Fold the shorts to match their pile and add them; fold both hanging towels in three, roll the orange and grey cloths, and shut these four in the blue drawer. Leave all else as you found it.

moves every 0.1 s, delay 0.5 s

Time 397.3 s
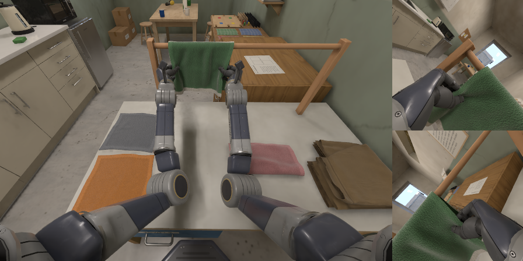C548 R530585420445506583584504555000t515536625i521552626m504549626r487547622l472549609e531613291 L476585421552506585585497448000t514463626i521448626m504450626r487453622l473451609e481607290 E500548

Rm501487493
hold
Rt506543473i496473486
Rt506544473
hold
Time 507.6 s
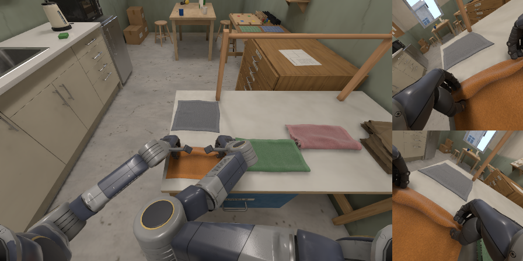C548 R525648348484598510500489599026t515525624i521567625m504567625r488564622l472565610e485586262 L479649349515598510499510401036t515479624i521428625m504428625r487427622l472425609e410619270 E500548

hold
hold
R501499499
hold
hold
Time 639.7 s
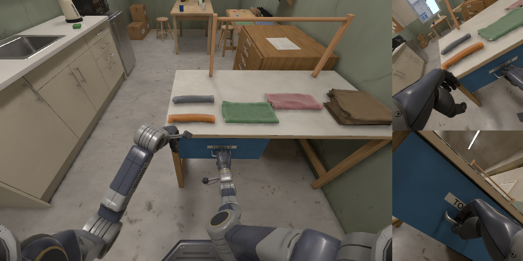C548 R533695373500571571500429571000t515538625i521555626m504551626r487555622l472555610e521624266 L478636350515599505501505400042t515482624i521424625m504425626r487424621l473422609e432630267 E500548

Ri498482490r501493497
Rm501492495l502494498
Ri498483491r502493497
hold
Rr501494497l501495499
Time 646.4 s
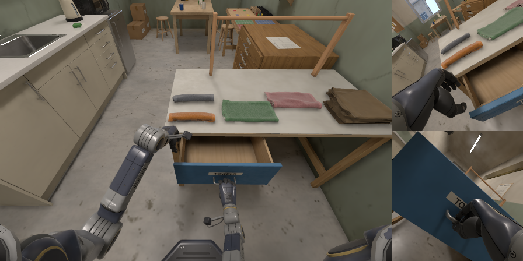C548 R532696331501571570496430571000t515543623i521552624m502548624r487552622l471556611e514624226 L478636349515599505501505400042t515482624i521424625m504425626r487424621l473422609e432630266 E500548

B485500500
B484500500
B483500500
B483500500
R502496493 B484500500
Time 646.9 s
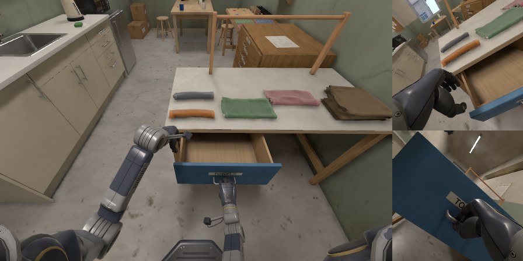C548 R532696331501571570496430571000t515543623i521552624m502548624r487552622l471556611e514624227 L478636349515599505501505400042t515482624i521424625m504425626r487424621l473422609e432630266 E500548

B484500499
B484501499
B484501500
B484500500
B485500500
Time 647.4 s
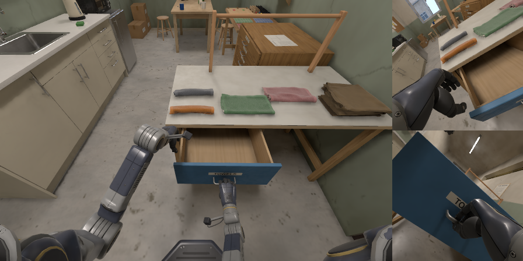C548 R532696331501571570496430571000t515543623i521552624m502548624r487552622l471556611e514624227 L478636349515599505501505400042t515482624i521424625m504425626r487424621l473422609e432630267 E500548

B486500500
B487500500
B487500500
B489500500
B490500500
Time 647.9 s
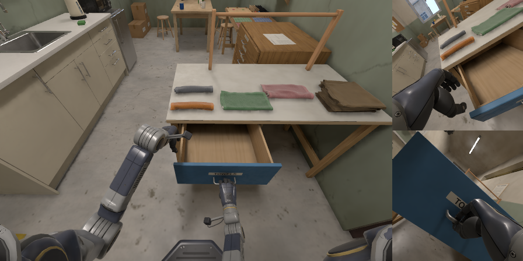C548 R532696331501571570496430571000t515543623i521552624m502548624r487552622l471556611e514624227 L478636349515599505501505400042t515482624i521424625m504425626r487424621l473422609e433630266 E500548

B491500500
B493500500
B494500500
B496500500
B497500500
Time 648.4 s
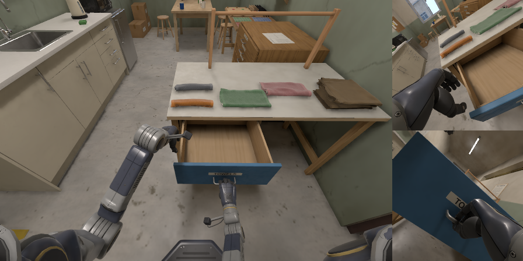C548 R532696331501571570496430571000t515543623i521552624m502548624r487552622l471556611e514624227 L478636350515599505501505400042t515482624i521424625m504425626r487424621l473422609e433630267 E500548

hold
hold
hold
R500499499500500500500
hold
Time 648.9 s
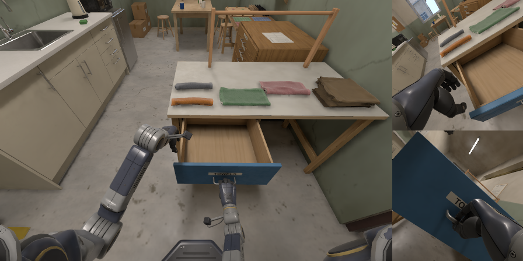C548 R532696331501571570496430571000t515543623i521552624m502548624r487552622l471556611e514624227 L478636350515599505501505400042t515482624i521424625m504425626r487424621l473422609e433630267 E500548

R501497497i499480490r501495498l502493498
R501497497
R500499499500500500500l503492497
hold
Rt507536476i500481489m502493496
Rt507535476
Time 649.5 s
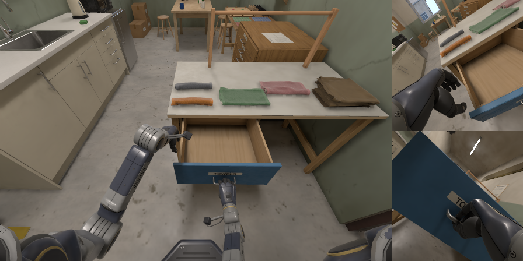C548 R532696332501571570495430571000t515545623i521552624m503547623r488550621l471556611e515624228 L478636350515599505501505400042t515482624i521424625m504425626r487424621l473422609e432630267 E500548

Ri500482490l504493498
R500499499500500500500t507534476
Rt506533477i501483491
Rt506532477i501483491
Rt506531477i502483491m501494497r500498499
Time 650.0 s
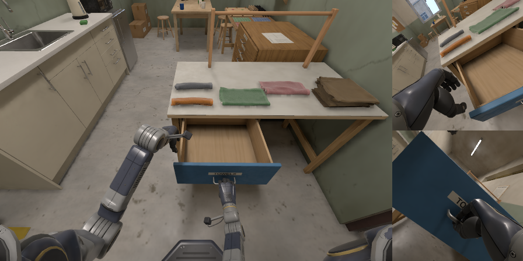C548 R532696332501572570493430571000t514545622i520551624m503546623r488549621l470555610e515625228 L478636350515599505501505400042t515482624i521424625m504425626r487424621l473422609e432630267 E500548

Rt503520487i505490495m501496498r500499500l502496499
Rt499500496i503502500m499500500r500499500l500499500
Rt498493499i502508503m498503501r500501500l500502500
Rt497492499i499509503m498504501r500503500l500502500
Rt497492500i499507502m498506501r500505500l501503500
Rt499491501i499505500m498508501r500507500l501506500
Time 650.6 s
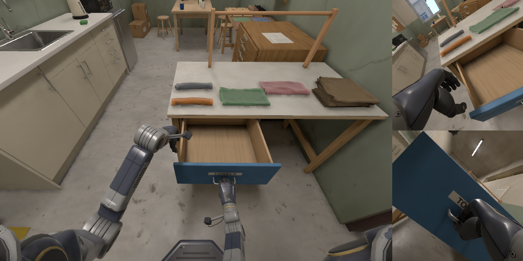C548 R532697332501572570492431572000t514545620i517552624m503545623r488548621l471555611e516625228 L478636350515599505501505400042t515482624i521424625m504425626r487424621l473422609e432630267 E500548

Rt501484503i499513500m498521503r500516500l501514499
Rt502487503i501510500m500514501r500513501l501511499
Rt502491503m500513501r500508500l502506499
Ri502501500m500506500r500506500l501504499
Rt501499502l500503499
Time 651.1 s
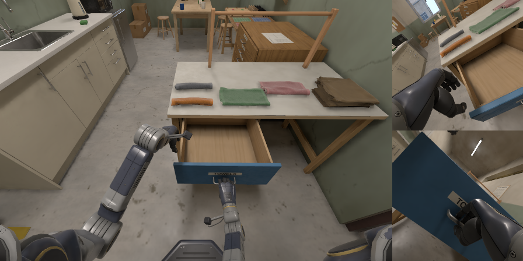C548 R532696332501572570493430571004t512536619i520561626m502550624r487552621l471558611e515625228 L478636350515599505501505400042t515482624i521424625m504425626r487424621l473422609e432630268 E500548

Rt501500501i501499500m502504501
Rt501501501
Rm502504501
hold
Rt500501500m502503500
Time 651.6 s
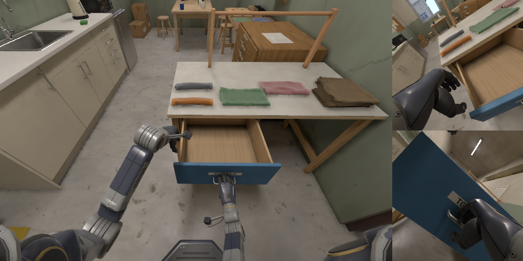C548 R532696332501572570493430572032t514522623i521571626m501567625r487567621l473570610e515625228 L478636350515599505501505400042t515482624i521424625m504425626r487424621l473422609e432630268 E500548

Rm502503500
R500499500499500501500i500499499m502503500
R500496499497501503500m502503500
R500493499494502505500e492494495
R501491499492502505500e488491496
R501488498491502503500e484489496
R500481496491502501500m500503501e480484494
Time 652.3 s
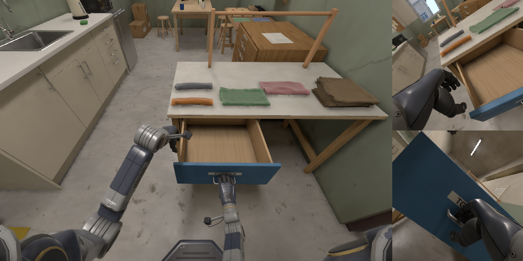C548 R532696332500572570494431572031t515523624i522570626m505568625r487570622l473572609e515625228 L478636350515599505501505400042t515482624i521424625m504425626r487424621l473422609e432630268 E500548

R500475493490501500500e477480493
R501473492490501499500m498501501e478480494
R503473492490501499500m498499500e479480498
R504472492490501500500m498498500e473475509
R505472492490501500500e466467525
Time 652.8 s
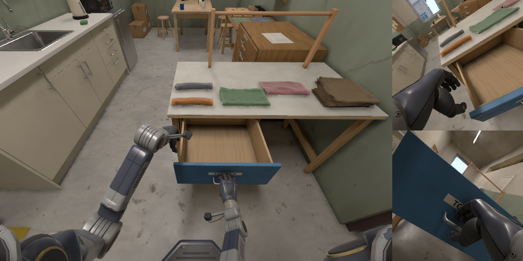C548 R532691330498581559501441581031t515523624i522569625m506570625r487570622l473572609e508619225 L478636350515599505501505400042t515482624i521424625m504425626r487424621l473422609e432630268 E500548

R505472494490501500500e467464533
R505472496490500500500e474467531
R506472497492500500500
R507472497494500500500e488479517
R507471498495500500500e491480517
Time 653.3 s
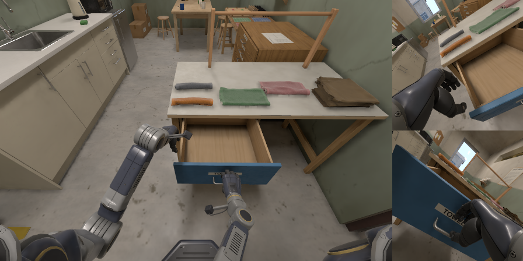C548 R534674326500591541502459591031t515523624i522569625m504570625r487570622l473572609e493605228 L478636350515599505501505400042t515482624i521424625m504425626r487424621l473422609e432630268 E500548

R507471500495500500500e491478521
R507472502495500500500e493479523
R508473503495500500500e495479525
R508474503495500500500
R508474503495500500500
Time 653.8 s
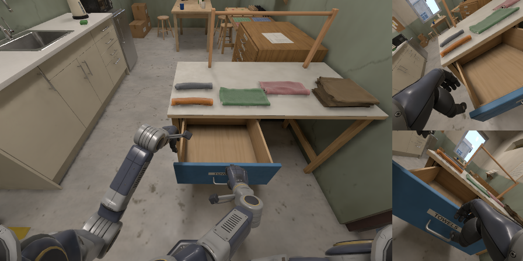C548 R537661324500596529503471596031t515523624i522569625m504570625r487570622l473572609e483591241 L478636350515599505501505400042t515482624i521424625m504425626r487424621l473422609e432630267 E500548

R508475504495499500500
R508477505496499500500
R508479505496500500500
R507481505496500500500
R507482505497500500500e504481519
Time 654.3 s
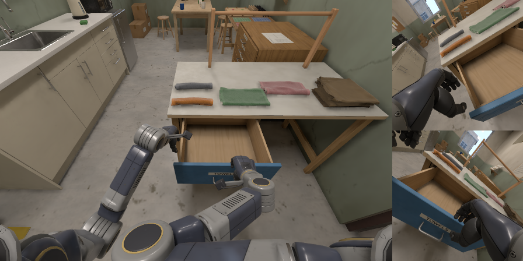C548 R541646325500598520503480598031t515523624i522569625m504570625r487570622l473572609e480578253 L478636350515599505501505400042t515482624i521424625m504425626r487424621l473422609e432630267 E500548

R506485505498500500500
R504492502
hold
hold
hold
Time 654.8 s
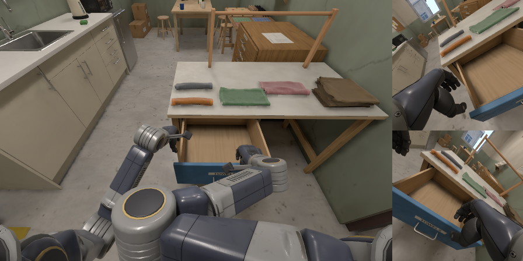C548 R545635328500599512503488599031t515523624i522569625m504570625r487570622l473572609e481568264 L478636350515599505501505400042t515482624i521424625m504425626r487424621l473422609e432630267 E500548

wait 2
R501499500
R502497501501501500500
R504495502502501500500
R507492504503501499500e501508501
R510489506504501499500e501512502
R511486508506501499500e502515502
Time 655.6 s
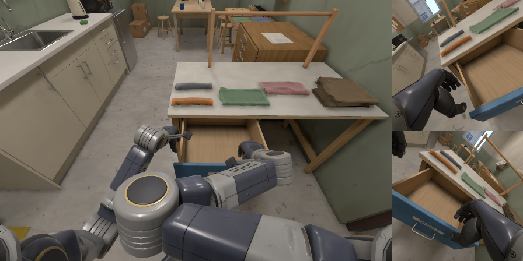C548 R545633329500599511502489599031t515523624i522569625m504570625r487570622l473572609e482566266 L478636350515599505501505400042t515482624i521424625m504425626r487424621l473422609e432630267 E500548

R512482510507501498500e503516502
R513479511508501498500e504518503
R513475511509501498500e505520503
R513472511510500497500e505523502
R511469511510499496500e507525502
